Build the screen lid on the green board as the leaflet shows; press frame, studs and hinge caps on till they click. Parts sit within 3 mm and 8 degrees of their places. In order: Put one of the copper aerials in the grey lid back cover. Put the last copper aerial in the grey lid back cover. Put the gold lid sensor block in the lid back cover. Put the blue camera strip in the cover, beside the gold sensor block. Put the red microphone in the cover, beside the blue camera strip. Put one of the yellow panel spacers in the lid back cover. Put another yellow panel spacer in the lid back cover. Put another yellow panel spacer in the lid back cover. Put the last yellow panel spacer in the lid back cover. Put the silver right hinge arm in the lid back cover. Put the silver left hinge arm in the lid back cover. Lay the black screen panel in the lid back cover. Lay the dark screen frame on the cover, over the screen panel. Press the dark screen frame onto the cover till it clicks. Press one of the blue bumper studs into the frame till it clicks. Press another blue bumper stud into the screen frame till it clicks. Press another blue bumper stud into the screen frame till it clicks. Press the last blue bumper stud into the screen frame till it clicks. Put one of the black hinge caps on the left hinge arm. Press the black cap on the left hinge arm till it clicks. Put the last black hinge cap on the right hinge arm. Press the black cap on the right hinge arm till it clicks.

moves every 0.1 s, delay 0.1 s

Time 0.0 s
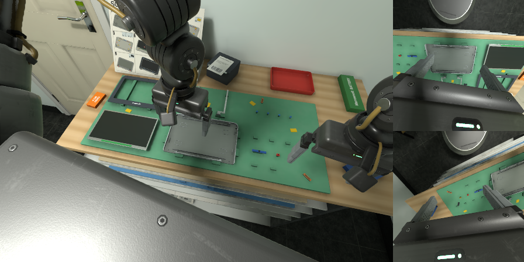C558 R566596287500600500408500539110e613491267 L491600319500600500408500539110e444499345 E523558

hold
B501500505
B502500517
B505500533
L498500501 B507500548
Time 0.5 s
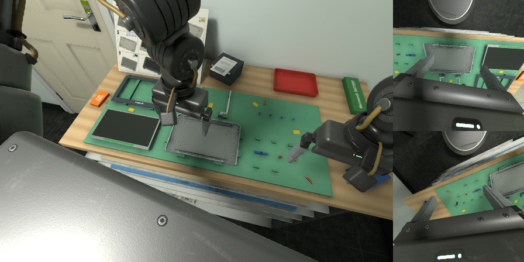C558 R566596287500600500408500539110e613491265 L491600319500600500408500539110e445499346 E523558

R498500503 B509500559
R498500502 B510501567
B510501569
L499500499 B510501569
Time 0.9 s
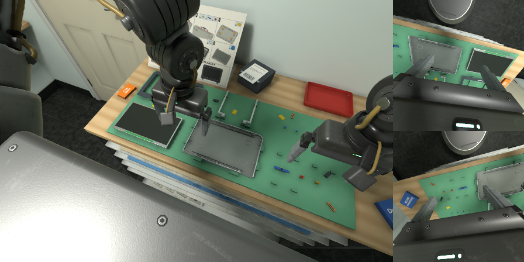C558 R566596287500600500408500539110e614491262 L491600319500600500408500539110e447499345 E523558

B509501563
B508501554
B506500541
B504500525
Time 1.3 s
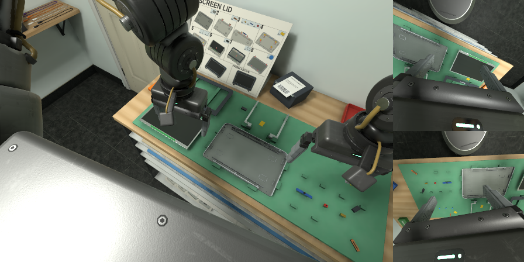C558 R566596287500600500408500539110e614491264 L490601319500600500408500539110e446499345 E523558

L502499499
R502500497 L503499498
hold
hold
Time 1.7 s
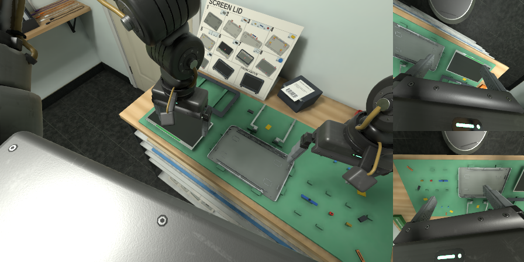C558 R566596287500600500408500539110e613491267 L491600319500600500408500539110e444499345 E523558

hold
hold
hold
hold
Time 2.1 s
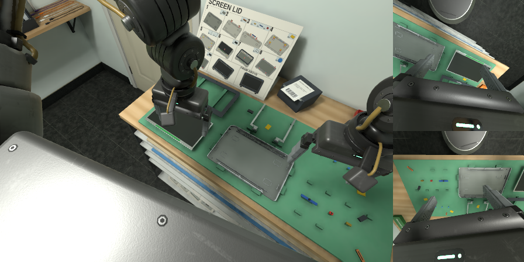C558 R566596287500600500408500539110e613491266 L491600319500600500408500539110e445499345 E523558

hold
E490500
E465500
E433500
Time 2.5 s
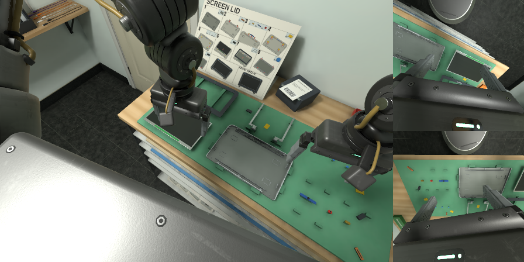C558 R565596288500600500407500537110e612491269 L489600319500600500407500537110e442499344 E522558

E408500
E402500
E417500
E447500
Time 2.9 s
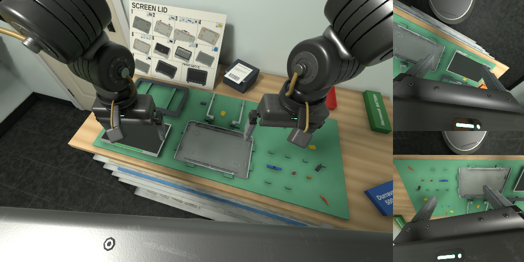C558 R541596308500600500400500502110e592491308 L459600309500600500400500501110e406499316 E500558

hold
hold
hold
hold
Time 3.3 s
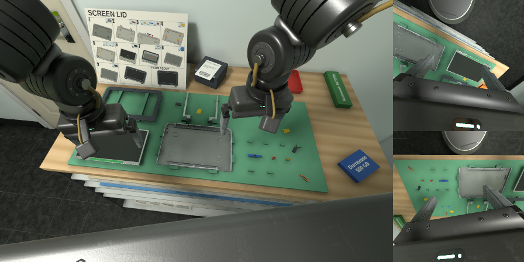C558 R530596313500600500401500488110e581491319 L449600303500600500401500488110e396499303 E493558

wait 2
R503503499500502500460 L498500502500497500500
R508507499500504500460 L495500505500493500500
R514513502500507500460 L491500511500487500500
R520519505500510500460 L486500516500481500500
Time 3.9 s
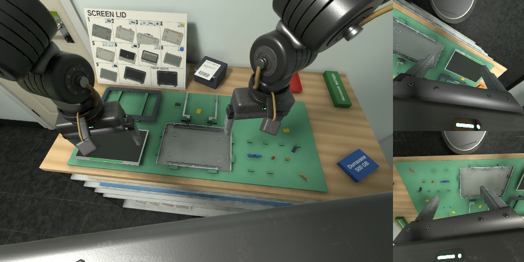C558 R533598313500600500400500492090e582492320 L448600305500600500402500481110e395500302 E493558

R527526508500514500460 L481500522500474500500
R534532509500518500474 L477500526500468500500
R542536508500520500500e543543508 L475500529500464500500e483505491
R548538504500521500500e554553502 L473500530500463501500e485504492
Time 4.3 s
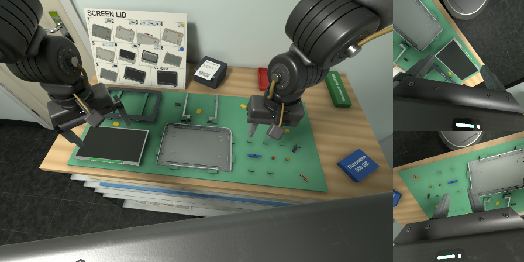C558 R545610316500600500401500515042e592502324 L440601315501600500418500443110e388503300 E493558

R551539498500521500500e558554493 L475499530500464501500e487506494
R553539493501522500500e559554483 L476500528500466500500e489507496
R552538486501521500500e553541475 L479500523501471500500
R549538479500521499500e551540469 L483500518501477500500
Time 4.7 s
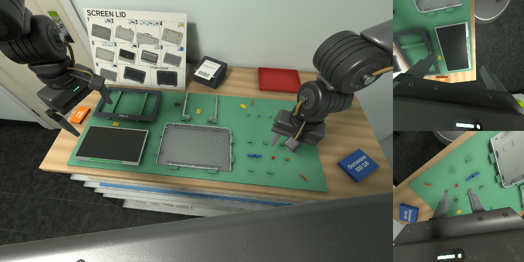C558 R567627315499600500411499545042e616525321 L428601327501600499458499409110e381505297 E493558

R543536474500520499500e545540466 L488500511501485501500
R539534472500520500500e542542460 L493499507500491501500
R531528479501516500500e536538460 L498499504500496500500
R526522487501513500500e527531464
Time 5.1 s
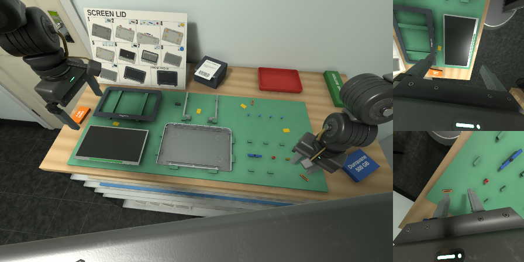C558 R585642304499600499428500569042e637541306 L424600332500600499477499403110e380506296 E493558

R518515494500508499500e517519474 Le500501500
R510509497500505499500
R504504499
R501502500500501500500
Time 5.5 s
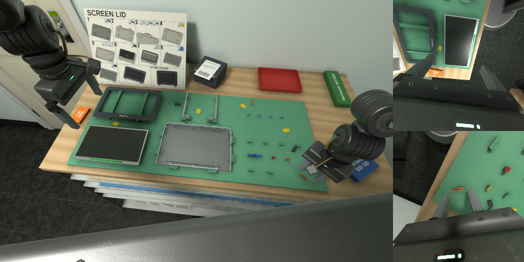C558 R591648302500600500436500577042e645551294 L424600332500600500478500403110e380506296 E493558

R500499501
hold
R500500499
hold
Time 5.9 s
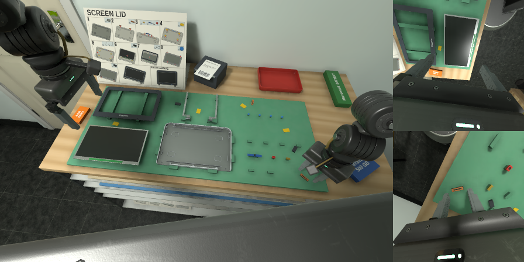C558 R592648302500600500436500577042e645551293 L424600332500600500477500403110e380506296 E493558

hold
R499500500
hold
hold
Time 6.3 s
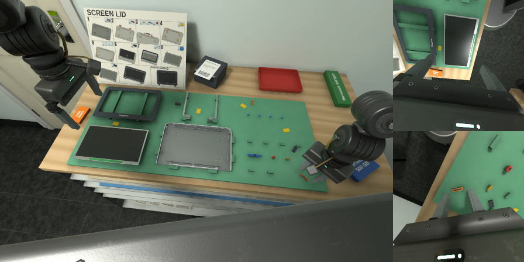C558 R591648301500600500436500577042e645551293 L424600332500600500477500403110e380506296 E493558

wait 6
R500506499
R501512499
R501512500e501512497
R500507500
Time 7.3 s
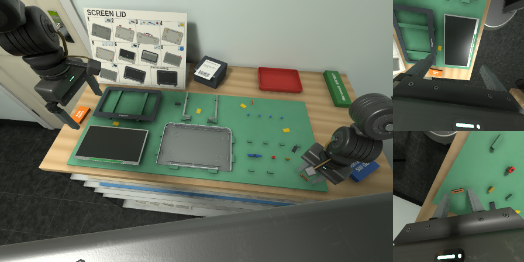C558 R592650301500600500436500577042e645552294 L424600332500600500477500403110e380506296 E493558

hold
hold
R500500500500500500484
hold
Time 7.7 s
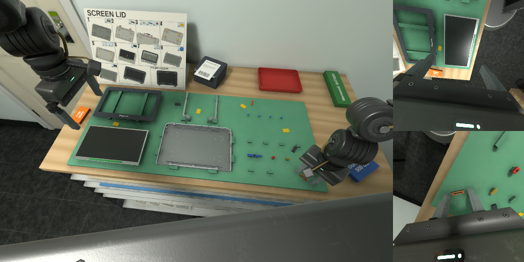C558 R591653301500600500436500577042e645555293 L424600332500600500477500403110e380506297 E493558

hold
hold
R500500500500500500495
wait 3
R500489500
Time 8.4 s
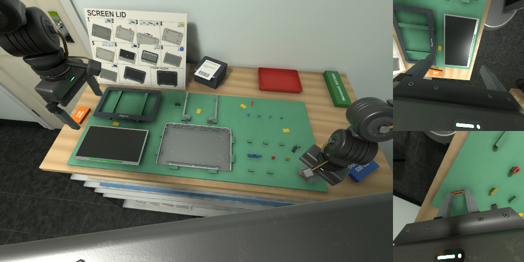C558 R592653301500600500436500577029e645555293 L424600332500600500477500403110e380506297 E493558

R500480500
R495479501500503500500
R489483504500507500500
R478487510500513500500
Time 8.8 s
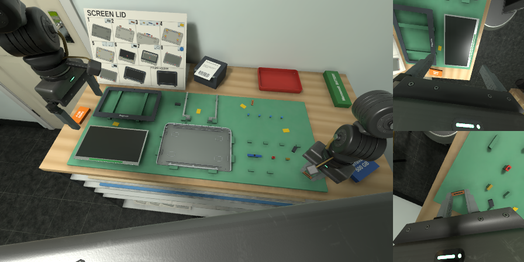C558 R591646302500600500437500578029e645552293 L424600332500600500477500403110e380506297 E493558

R468492515500520500500
R456496520499527500500
R447498524499533500500e445493560
R441499526500536500500
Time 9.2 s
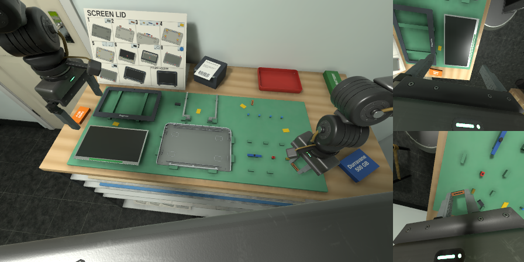C558 R578643308500600500461500592029e633550309 L424600332500600500477500403110e380506297 E493558

R439499527501538500500
R439500527500538500500
R440500527500539501500
R440500527500539501500
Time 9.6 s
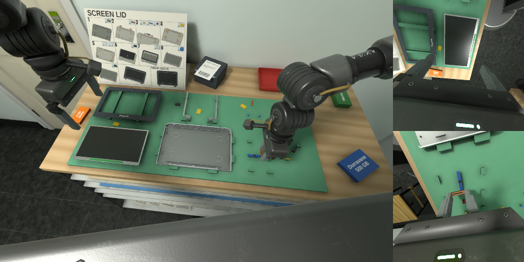C558 R553643319500600500515500599029e606548331 L424601332500600500477500403110e380506297 E493558

R440499526501538500500e442497520
R440499527501538500500
R440499527501538500500e444500511
R439500527500538501500e442494506
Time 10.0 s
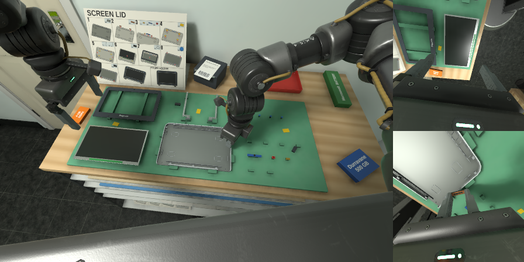C558 R527642331500600500566500576029e581548339 L424601332500600500477500403110e380506297 E493558

R440500527500538501500e442495504
R442499527501537500500 Le500500500
R444501525501535500500
R453509521501530500500
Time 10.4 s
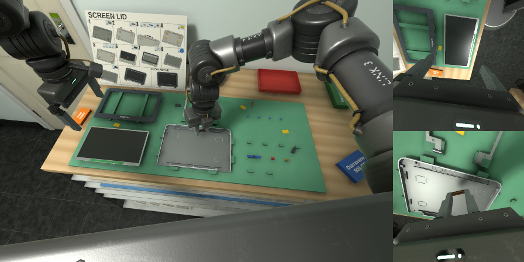C558 R501643343500600499596500529029e556549341 L424602332500600500477500403110e380507297 E493558

R463513518501524500500
R476515512501516500500
R486511508501510501500
R494506503501505501500
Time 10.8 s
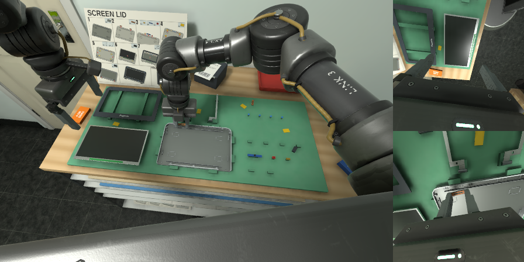C558 R485647350500600500600500493029e539554338 L424601332500600500477500403110e380506297 E493558

R499502501
hold
hold
hold
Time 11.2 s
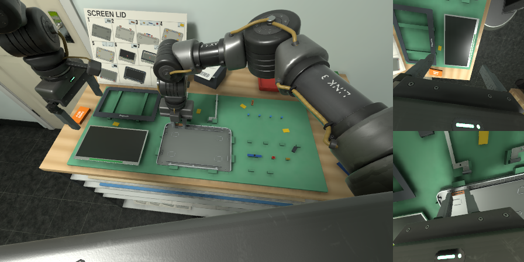C558 R483648351500600500599500489029e538556338 L424601332500600500477500403110e380506297 E493558

hold
hold
R501499501
hold
R501500500
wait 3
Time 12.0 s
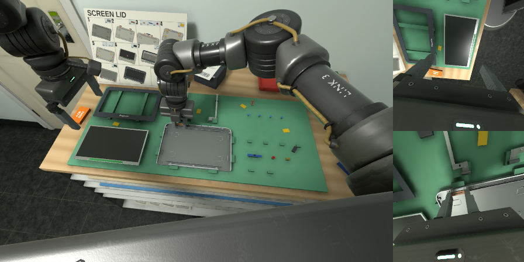C558 R483648351500600500599500489029e538556338 L424601332500600500477500403110e380506297 E493558

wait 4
R500501500
R499503500
R499504500
R500503500
hold
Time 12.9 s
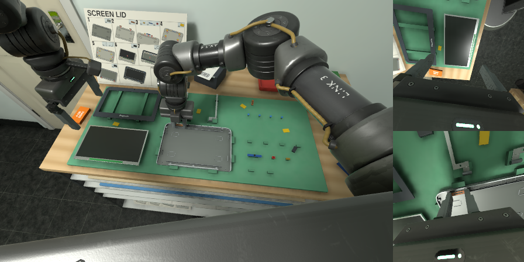C558 R483650351500600500599500489029e537556337 L424601332500600500477500403110e380506297 E493558

R501501500
hold
R500500500
hold
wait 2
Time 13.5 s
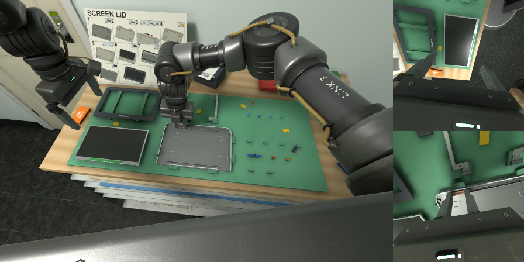C558 R483650351500600500599500489029e537557337 L424601332500600500477500403110e380506297 E493558

R500500500500500500510
R500500500500500500505
hold
hold
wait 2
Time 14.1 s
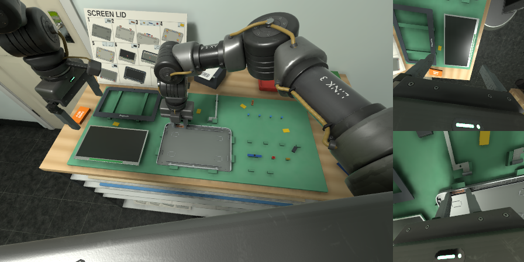C558 R483650351500600500599500489034e537557337 L424601332500600500477500403110e380506297 E493558

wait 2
R500493500
R501486500500500500508
R505484502500498500500e503481503
R511486504500495500500e507477504
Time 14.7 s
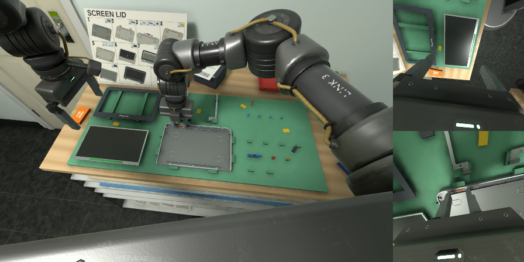C558 R483647351500600500599501489034e538555338 L424601332500600500477500403110e380506297 E493558

R520489508500490500500e516480505
R530494512499485500500
R541497517499479500500
R550499520500474500500
